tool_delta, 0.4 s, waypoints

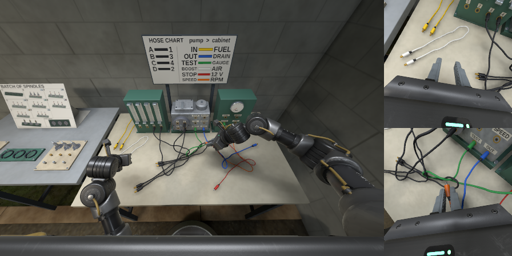R 98 592 416, -49 82 31, 54 0 84, 12. L -342 579 323, -18 77 62, 98 8 18, 31. Base. Head 0 48. Camera 719, 0 74 67, 100 0 0

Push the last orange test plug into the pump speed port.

R539540532467500547489 L500500500 B500500500
